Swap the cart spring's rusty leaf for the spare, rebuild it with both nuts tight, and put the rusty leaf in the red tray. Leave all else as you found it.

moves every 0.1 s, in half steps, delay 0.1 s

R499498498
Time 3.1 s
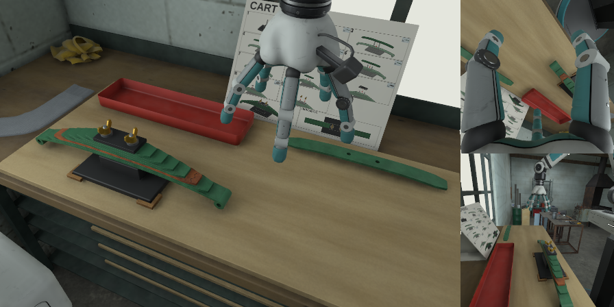C542 R523570353500600500415500553158t500410647i585472647m553573647r447573647l415472647e452457300

Ri502499499l498499499
Ri510497495l490497495
Ri519494489l481494489
Ri518494489l482494489
Ri516495489l484495489
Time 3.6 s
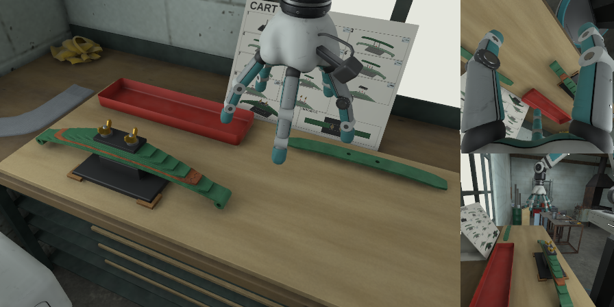C542 R523570353500600500415500553158t500410647i601467638m553573647r447573647l399467638e452457300

Ri512496491l488496491
hold
hold
R496500500500502500500
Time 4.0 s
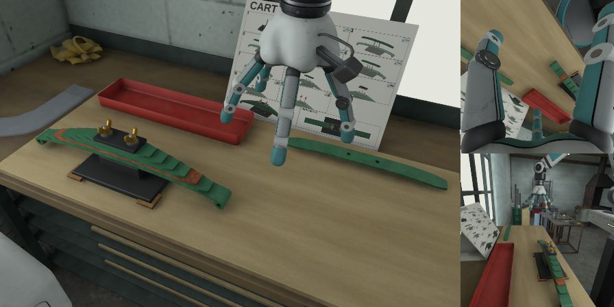C542 R523570353500600500415500553158t500410647i613463629m553573647r447573647l387463629e452457300

R479502508500510500500t500504500m498497500r502497500
R459506522500520500500t500507500m496494500r504494500
R428514542500532500500t500510500m494492500r506492500
R403520555502544499500t500510500m494492500r506492500
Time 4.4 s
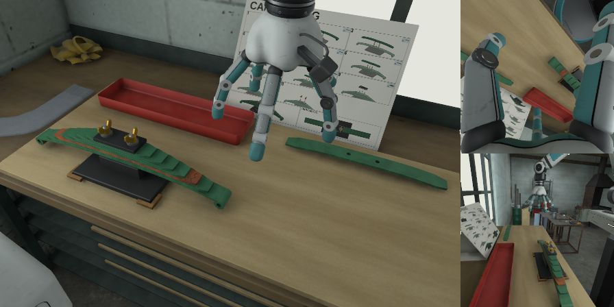C542 R514572358500600500424500565149t500417647i613463629m549567647r451567647l387463629e449456301

R389522562502552499500t500509500m494492500r506492500
R385522564500556500500t500507500m494491500r506491500
R382524561501558502500t500505500m494491500r506491500
R379526553501558502500t500505500m494491500r506491500
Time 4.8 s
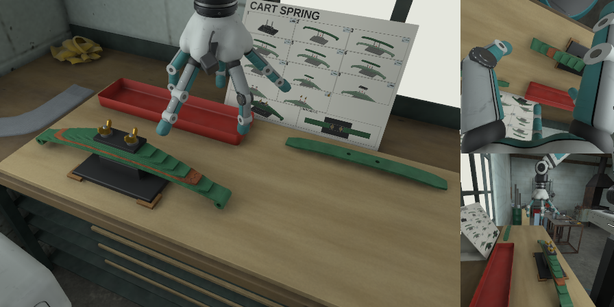C542 R490577372501600499455501590125t500428647i613463629m541556647r459556647l387463629e443456304

R376526546503558501500t500506500m494491500r507491500
R373526538503558501500t500507500m493491500r507491500
R371524531503558501500t500508500m493491500r507491500
R370524524501558502500t500508500m493491500r507491500
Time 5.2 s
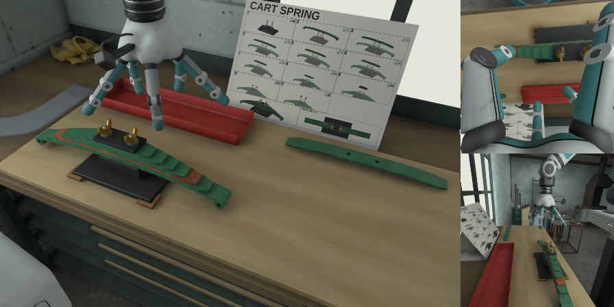C542 R463583381501600500497500600102t500436647i613463629m533546647r467546647l387463629e436456307

R373524519501558502500t500508500m493491500r507491500
R382522516501554502500t500508500m493491500r507491500
R409518512501542502500t500509500m493490500r507490500
R439512508501528504500t500510500m493490500r507490500
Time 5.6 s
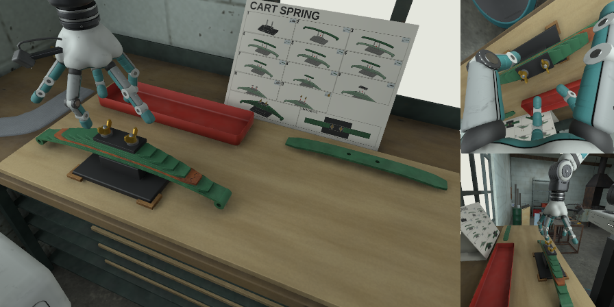C542 R438588385501600499534500594078t500446647i613463629m525535647r475535647l387463629e430456311

R469504503501514504500t500510500m493490500r507490500
Rt500511500m496495500r504495500
Rt500511499m496495499r503495499
Rt500511499
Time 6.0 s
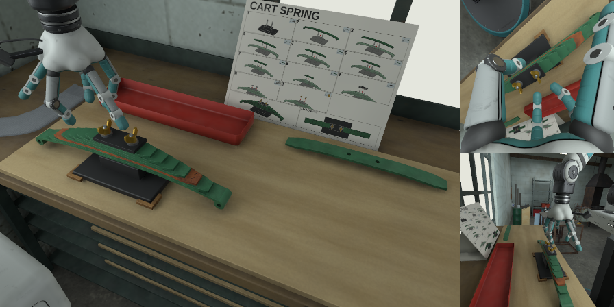C542 R434589385500600500540500592055t500459647i613463629m519527647r481527647l387463629e429457311

Rt500508500
Rt500506498i499501501m496494498r505494498l501501501
Rt500500501i500501500m500499500r501500500l500501500
Rt500502500i500500499l500500499
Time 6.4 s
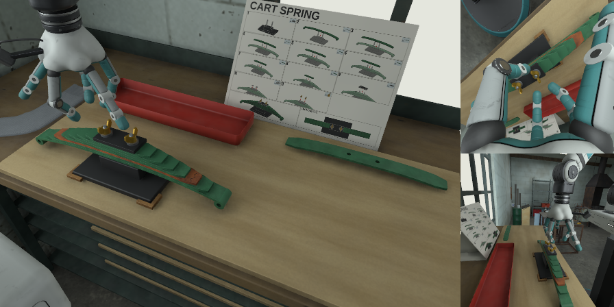C542 R434589386500600500540500592042t500468646i612464630m516522646r484522646l388464630e429457311

R502498495t500504499i500499500m499498499r501498499l500499500
Rt500513495i495501504m494492496r506491496l505501504
Rt500501501i501500500m501502501r499501501l499500500
Rt500502500i499501501m499499500r501499500l501501501
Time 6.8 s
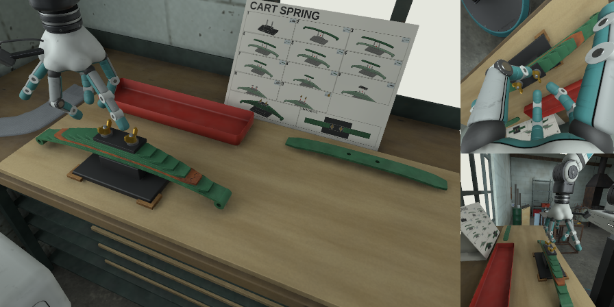C542 R435589385500600500540500592031t500475644i610464632m514519644r486519644l390464632e429457311

R499498498t500495503i503499497m504506503r496506503l497499497 B502496500
Rt500497501m502503501 B509486500
B518474500
R510498498r499501500 B525464501
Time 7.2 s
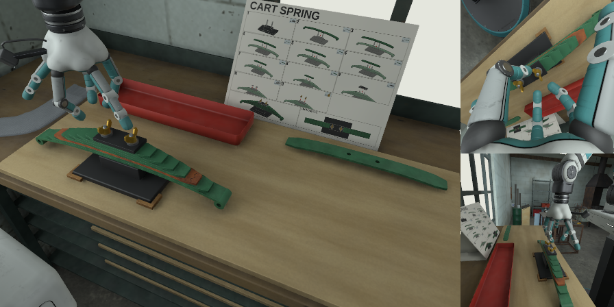C542 R440589385500600500540500592043t500470646i613463629m517524646r483524647l387463629e435456311

R509500501500500500500 B527462501
R502500499 B522468500
B513480500
hold
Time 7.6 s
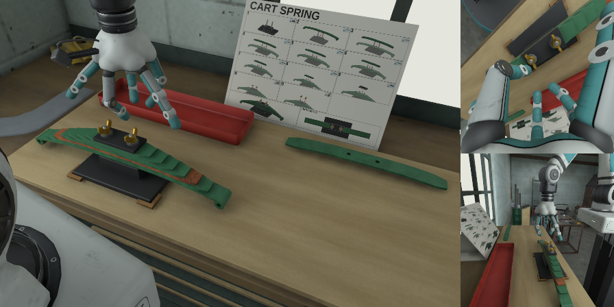C542 R458589386500600500540501592043t500470646i613463629m517524646r483524647l387463629e451456312

hold
R496498500
hold
hold
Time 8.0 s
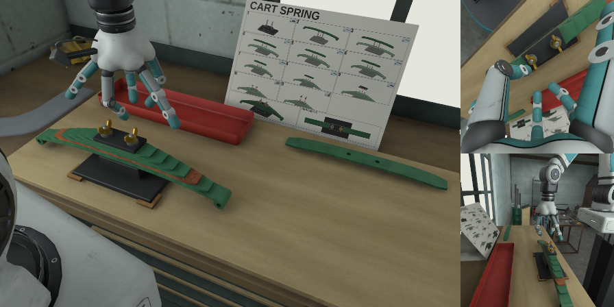C542 R456589386500600500540500592043t500470646i613463629m517524646r483524647l387463629e451457312

hold
hold
hold
R489510500
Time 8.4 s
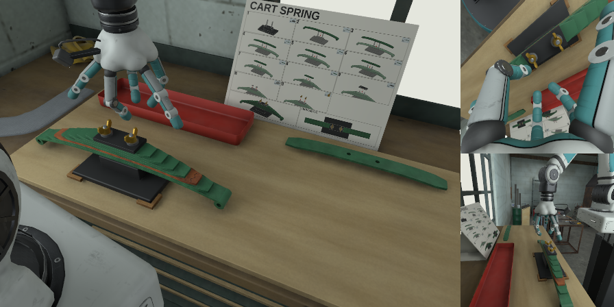C542 R457589386500600500540500592043t500470646i613463629m517524646r483524647l387463629e451457312

R479524501
R474538503500502500500
R474544503
R484542502
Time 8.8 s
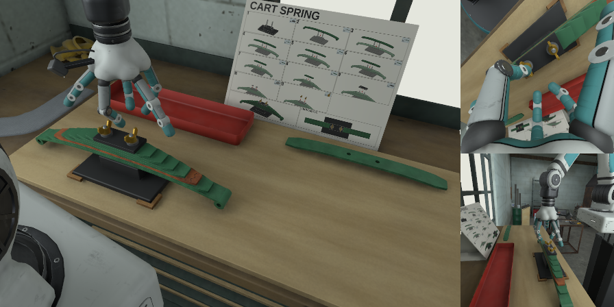C542 R452596387500600499541500591043t500470646i613463629m517524646r483524647l387463629e450459318

R495534498
R507520485
R517506470
R522498473
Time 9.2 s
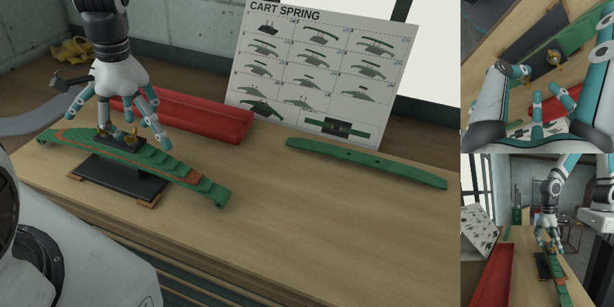C542 R453602385500600500541500591043t500470646i613463629m517524646r483524647l387463629e450460320

R523498481
R526498488
R529496498
R531494514
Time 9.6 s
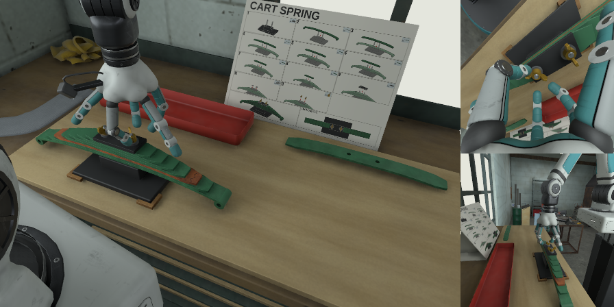C542 R458601383500600500541500591044t500469647i613463629m517524646r483524647l387463629e452459319

R528494530
R508496540
R486496542
R465496526t500502500
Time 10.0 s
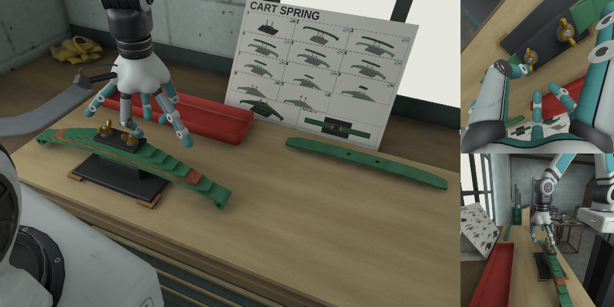C542 R460601391500600499541501591044t500469647i613463629m517524646r483524647l387463629e453462323

R456498503
R459498477t500501500
R474498458
R502498452
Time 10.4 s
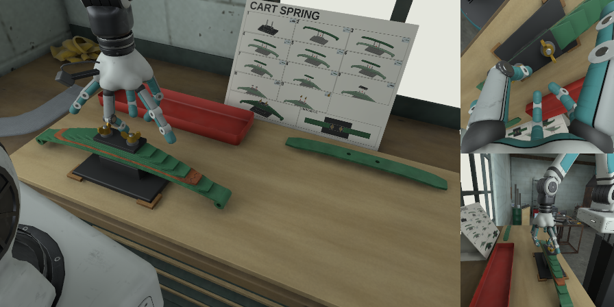C542 R452600388500600500541500591042t500472646i613463629m517524646r483524647l387463629e450461321

R525498457t500498500
R540498477
R546498498t500498500
R536498523
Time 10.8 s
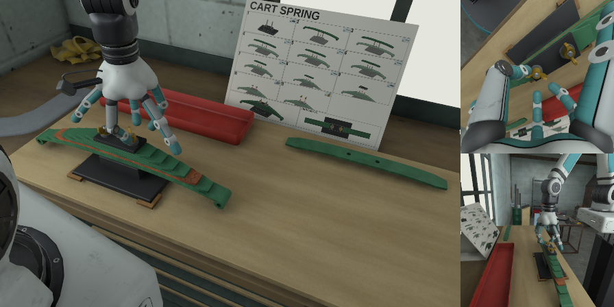C542 R459600383500600500541500591044t500469647i613463629m517524646r483524647l387463629e453459318

R519498540
R494498543t500501500
R472498534
R457498511t500502500
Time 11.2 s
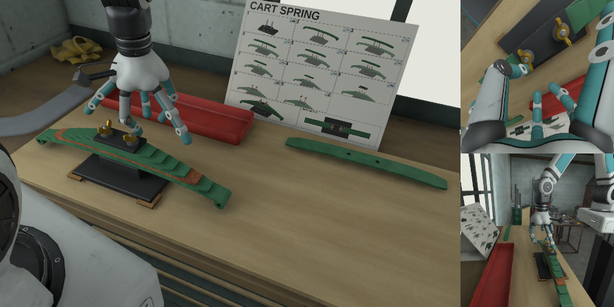C542 R459600391500600499541501591044t500469647i613463629m517524646r483524647l387463629e453462323

R455498489
R470498466
R489498453
R515498454
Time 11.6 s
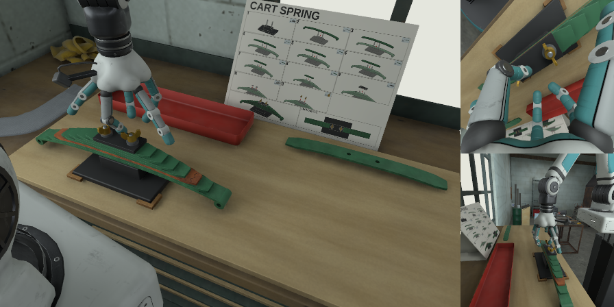C542 R452600387500600500541500591042t500471646i613463629m517524646r483524647l387463629e450460320

R534498466t500498501
R545498490
R543498514
R526498535
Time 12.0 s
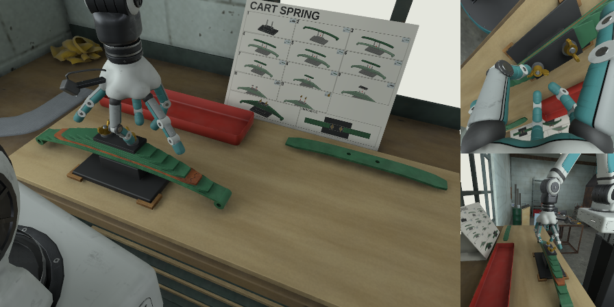C542 R460600384500600500541500591044t500469648i613463629m518524646r483524647l387463629e453460319

R505498543t500501499
R480498537
R463498522
R456496497
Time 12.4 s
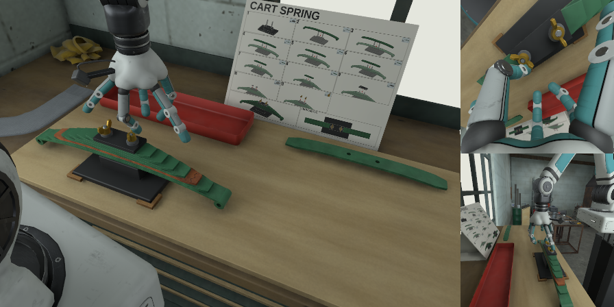C542 R457600392500600499541500591044t500470647i613463629m518524646r483524647l387463629e452462324

R461496474
R480498456t500499500
R504498452
R529498462
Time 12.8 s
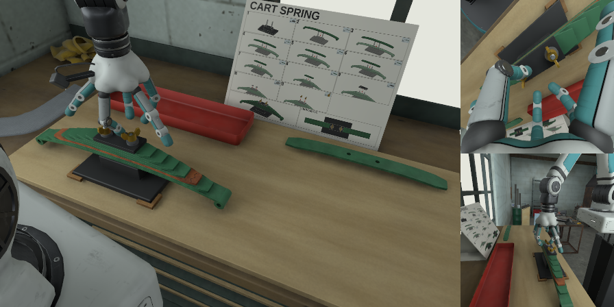C542 R452600385500600500541500591043t500471646i613463629m518524646r483524647l387463629e450459319

R542498480t500498501
R544500505
R536498527
R513498540t500501500
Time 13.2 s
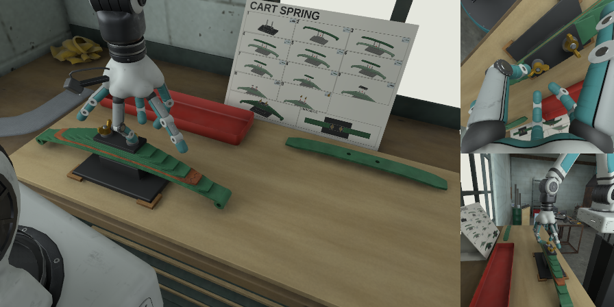C542 R461600385500600500541500591045t500468647i613463629m518524646r483524647l387463629e453460320

R490498542
R470498528t500503499
R455496510
R457498482
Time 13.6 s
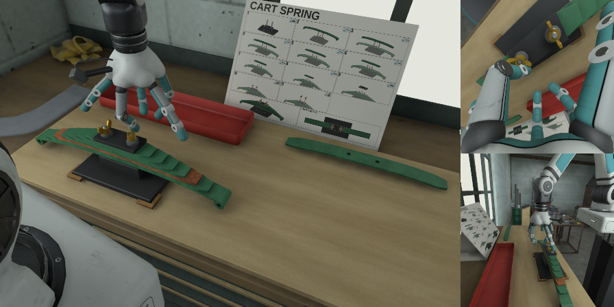C542 R456600392500600499541500591043t500471646i613463629m518524646r483524647l387463629e451462323

R471498462
R495498453t500498501
R518498455
R538498471t500497501
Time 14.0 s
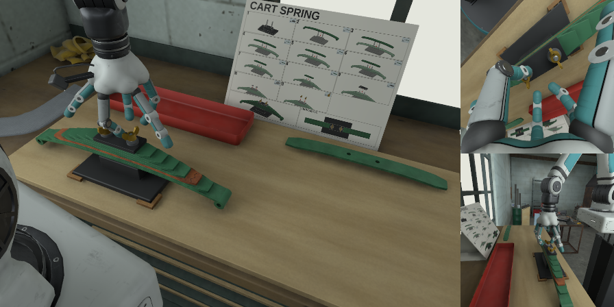C542 R453600384500600500541500591043t500471646i613463629m518524646r483524647l387463629e451459318

R545498488
R521498488t500499500
R494498479
R489498481t500501500
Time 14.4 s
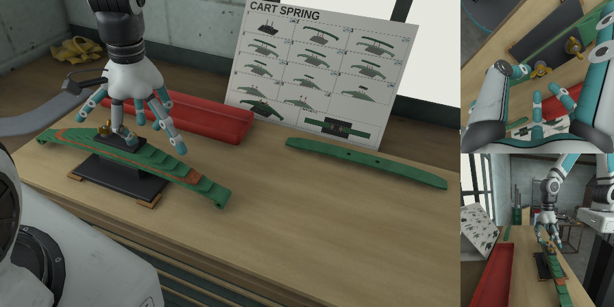C542 R458600381500600500541500591044t500469647i613463629m517524646r483524647l387463629e452458316

hold
hold
hold
R485504501500512500500t500504500m498497500r502497500
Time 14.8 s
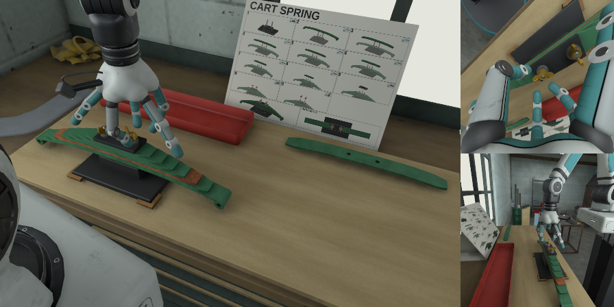C542 R457600380500600500541500591043t500470647i613463629m517524646r483524647l387463629e452458316

R474510503502522499500t500506500m497496500r503496500
R480508503502524499500
R494502500501522502500t500506500m497496500r503496500
R501498497501514502500t500505500m497496500r503496500
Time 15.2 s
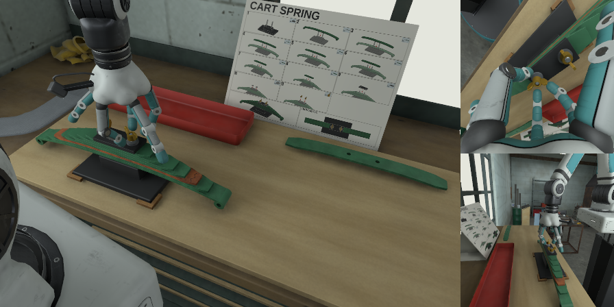C542 R453601381500600500555500584033t500476647i613463629m515520647r485520647l387463629e451459317

R501498497500506500500t500505500m497496500r503496500
Rt500506500m497496500r503496500
Rt500506500m497496500r503496500
Rt500506500m497496500r503496500
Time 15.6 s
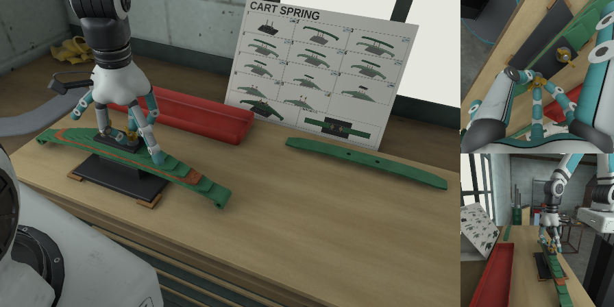C542 R453601381500600500557500582021t500483647i613463629m511516647r489516647l387463629e451459317

Rt500506500m497496500r503495500
Rt500501500m497496500r503495500
R501498497500496500500t500500499m497495500r503495500
R501496497500470500500t500505497i500500501m498498498r502497498l500500501
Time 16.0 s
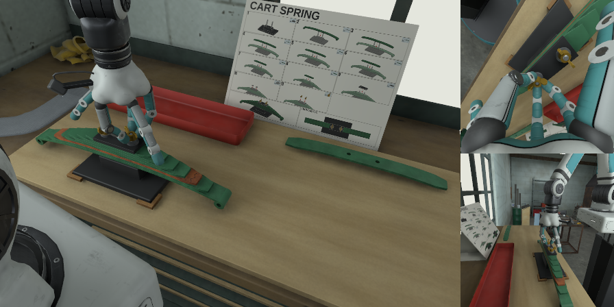C542 R453601381500600500556500583014t500485648i613463629m509512648r491512648l387463629e451459317

R501496497500442500500t500512495i497501503m496495496r504495496l503501503
R499496498500422500500t500516492i494502505m494492494r507492493l506502505
R499494498500416500500t500516491i492503507m493490493r508490492l508503507
R500486500501426502500i493502505l507502505
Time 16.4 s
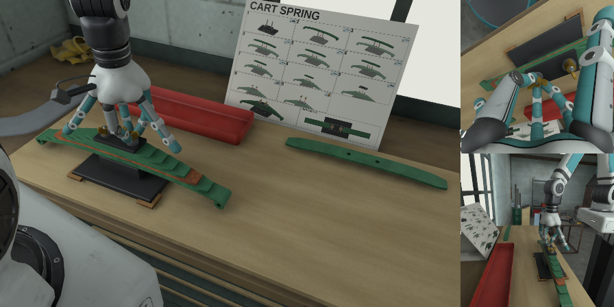C542 R453601381500600500508500600011t500488647i605466636m508512647r491512647l395466636e450459317

R499478498501446502500t500514492i496501503l504501503
R499472498502470499500i498501501l502501501
R500468500
R500466511500504500500
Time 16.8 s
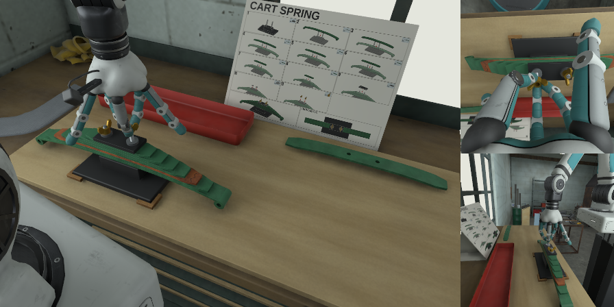C542 R453596381500600501482499598011t500488647i597469642m508512647r491511646l403469642e450457313

R497468527498512501500
R492484552500520500500
R487506573500526500500
R484536585500530500500
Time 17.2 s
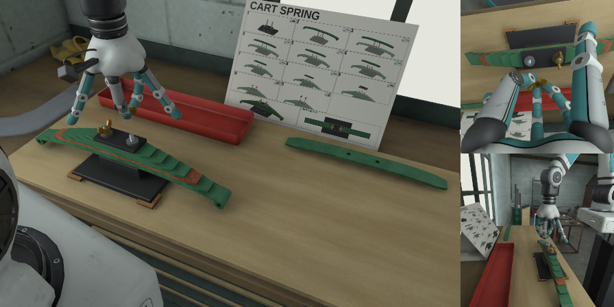C542 R451593391500600500495500600011t500488647i596469643m508512647r491511646l404469643e450459318

R483558587500530500500
R486576578501528502500
R489588568503524501500i504498497r508491494l496498497
R490592559502522499500
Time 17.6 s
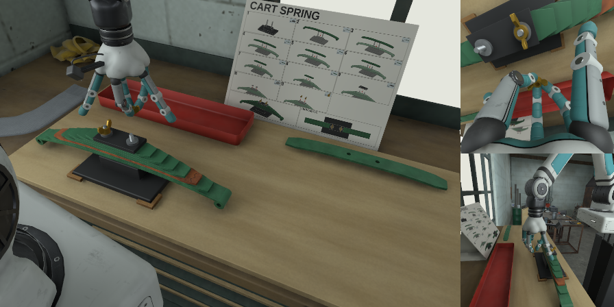C542 R448608409500600499516501599011t500488647i596469643m508512647r491511646l404469643e449472338

R492586552502518499500
R494572536503514501500
R497554520503508501500
R498538507
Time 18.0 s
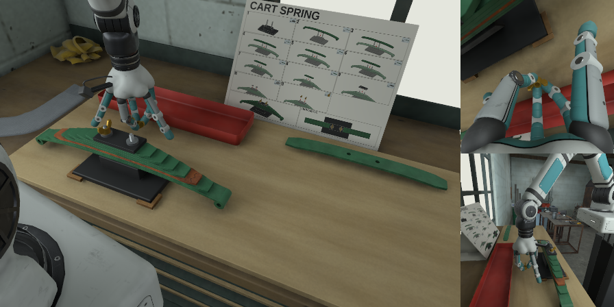C542 R446624418500600499526501597011t500488647i596469643m508512647r491512647l404469643e448485350

R500528500
R501514497502500499500
hold
hold
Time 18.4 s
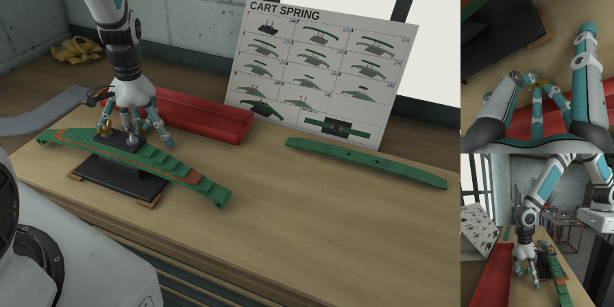C542 R446628418500600500526500597011t500488647i596469643m508512647r491512647l404469643e448487352

Rt500510495i503499498m495492495r506492495l497499498
Rt500503498i501500499m498497498r502497498l499500499
Rt500499500i501500500m500501500r500501500l499500500
hold
R500498496t500499500i502499499m501500500r499501500l498499499
R500496496t500499500m501501500
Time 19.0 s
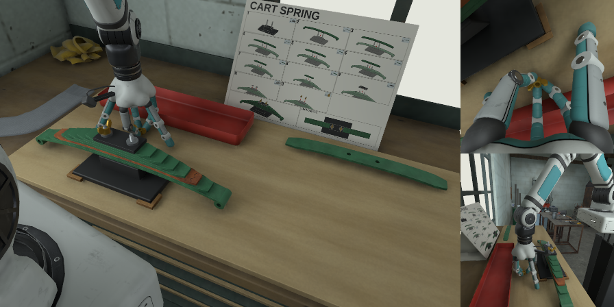C542 R446628418500600500526500597014t500487647i596469643m509513647r491513647l405469643e448487352

R501478497t500496500i502499499m502502500r498502500l498499499
R500454496t500492499i506498496m504505499r496505499l494498496
R494432485500504500500t500490499m505507499r495507499
R488420468500506500500t500489500i510497492m507509500r494509500l490497492
